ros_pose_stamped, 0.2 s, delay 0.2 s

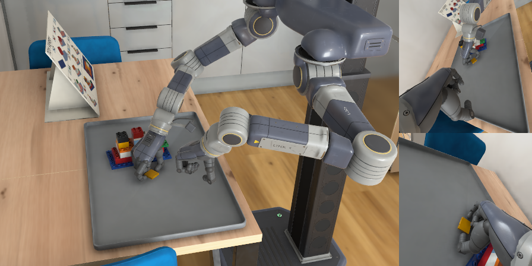R 508 80 0, 0 0 -100, 78 62 0, 26, tips 16 18 106, 16 75 107, 6 43 74, -10 40 66, -22 39 60. L 418 291 142, 0 0 -100, -58 82 0, 26, tips 16 -19 106, 16 -75 107, 7 -43 74, -10 -40 66, -21 -40 59. Base. Camera 664 1242 907, -21 -81 -54, -97 24 2
right_pose: {position: {x: 0.5078, y: 0.0796, z: -0.0005}, orientation: {x: 0.434, y: 0.901, z: 0.000, w: 0.001}}
right_gripper: {position: 0.0258}
right_thumb: {thumb_x: 0.0158, thumb_y: 0.0184, thumb_z: 0.1064}
right_index: {index_x: 0.0163, index_y: 0.0750, index_z: 0.1069}
right_middle: {middle_x: 0.0063, middle_y: 0.0435, middle_z: 0.0739}
right_ring: {ring_x: -0.0099, ring_y: 0.0402, ring_z: 0.0658}
right_little: {little_x: -0.0217, little_y: 0.0390, little_z: 0.0598}
left_pose: {position: {x: 0.4178, y: 0.2907, z: 0.1416}, orientation: {x: -0.303, y: 0.953, z: -0.001, w: 0.002}}
left_gripper: {position: 0.0256}
left_thumb: {thumb_x: 0.0159, thumb_y: -0.0186, thumb_z: 0.1065}
left_index: {index_x: 0.0163, index_y: -0.0752, index_z: 0.1073}
left_middle: {middle_x: 0.0066, middle_y: -0.0432, middle_z: 0.0736}
left_ring: {ring_x: -0.0098, ring_y: -0.0403, ring_z: 0.0660}
left_little: {little_x: -0.0211, little_y: -0.0395, little_z: 0.0594}
base: {forward: 0.0000, left: 0.0000, turn_left: 0.000}

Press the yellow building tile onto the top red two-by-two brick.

right_pose: {position: {x: 0.5078, y: 0.0791, z: -0.0028}, orientation: {x: 0.435, y: 0.901, z: -0.001, w: -0.001}}
right_gripper: {position: 0.0189}
right_thumb: {thumb_x: 0.0168, thumb_y: 0.0235, thumb_z: 0.1064}
right_index: {index_x: 0.0163, index_y: 0.0710, index_z: 0.1078}
right_middle: {middle_x: 0.0063, middle_y: 0.0436, middle_z: 0.0736}
right_ring: {ring_x: -0.0100, ring_y: 0.0402, ring_z: 0.0656}
right_little: {little_x: -0.0215, little_y: 0.0390, little_z: 0.0598}
left_pose: {position: {x: 0.4183, y: 0.2907, z: 0.1413}, orientation: {x: -0.303, y: 0.953, z: 0.000, w: 0.001}}
left_gripper: {position: 0.0253}
left_thumb: {thumb_x: 0.0158, thumb_y: -0.0186, thumb_z: 0.1065}
left_index: {index_x: 0.0162, index_y: -0.0751, index_z: 0.1068}
left_middle: {middle_x: 0.0066, middle_y: -0.0435, middle_z: 0.0730}
left_ring: {ring_x: -0.0098, ring_y: -0.0405, ring_z: 0.0658}
left_little: {little_x: -0.0217, little_y: -0.0395, little_z: 0.0596}
